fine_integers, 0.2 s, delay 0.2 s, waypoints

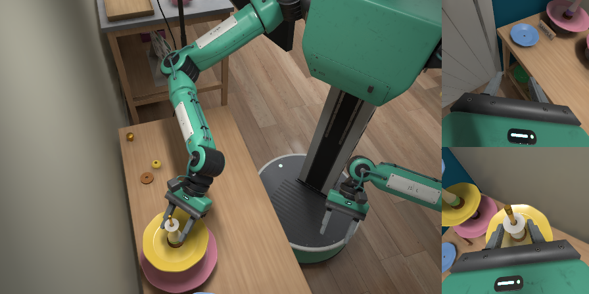R 744 -148 217, 72 2 -69, 5 -100 2, 52. L 436 195 120, 70 17 -70, 23 -97 -1, 59. Base. Camera 956 170 1051, -48 -37 -79, -62 79 1
74367,-14809,21698,-28868,-891,-12311,5204,43645,19497,12010,-27918,-3195,-11788,5936,0,0,0

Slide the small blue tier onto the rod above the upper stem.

72231,-14713,23115,-28953,-745,-12160,5204,43656,19492,12005,-27927,-3034,-11813,5936,10,-6,2
